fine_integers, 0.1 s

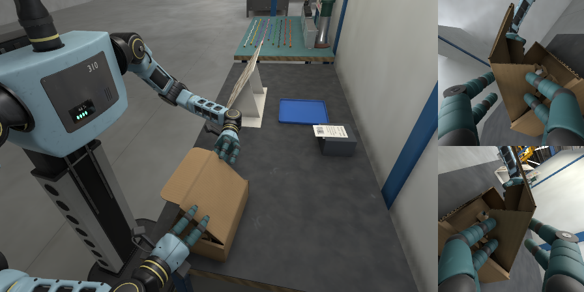R 442 -120 927, 8 98 -18, 54 11 83, 43, tips 19 -29 131, 19 30 131, -19 29 131, -19 -29 131. L 438 95 927, 16 -98 -7, -55 -3 -83, 43, tips 18 29 131, 19 -30 131, -19 -29 131, -19 29 131. Base. Camera 653 -423 1435, -31 72 -62, 94 35 -6
44174,-11976,92662,-6930,-20901,-17867,4293,1871,-2943,13087,1857,2970,13119,-1857,2930,13138,-1857,-2913,13102,43771,9510,92728,7661,-19652,19214,4259,1832,2899,13133,1857,-2980,13102,-1857,-2937,13083,-1857,2901,13095,0,0,0

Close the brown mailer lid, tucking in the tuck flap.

44100,-11941,92700,-6936,-20907,-17889,2757,1784,-2749,13104,1857,2393,13025,-1857,2923,13142,-1857,-2951,13092,43808,14306,93349,9030,-17109,20834,3854,1832,2899,13033,1857,-2680,13002,-1857,-2965,13061,-1857,3101,13095,4,2,-3
